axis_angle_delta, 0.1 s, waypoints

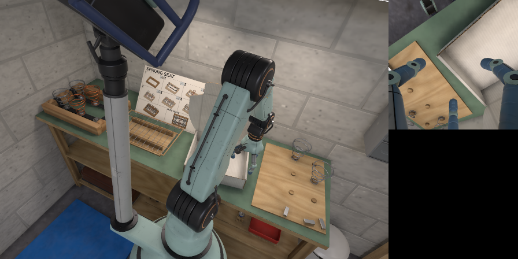R 377 -88 936, -1 0 -100, 85 52 -1, 105, tips 0 -60 146, 52 30 147, -52 30 146. Base. Camera -352 -109 1715, 69 27 -67, 43 -90 7

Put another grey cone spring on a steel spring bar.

position: 0.0 0.2 0.0; rotation: -1.00 0.04 -0.01 0.1; gripper: 10.5; thumb: 0.0 0.0 0.0; index: 0.0 0.1 0.0; middle: 0.0 0.0 0.0
base: 0.0 -4.6 -0.1
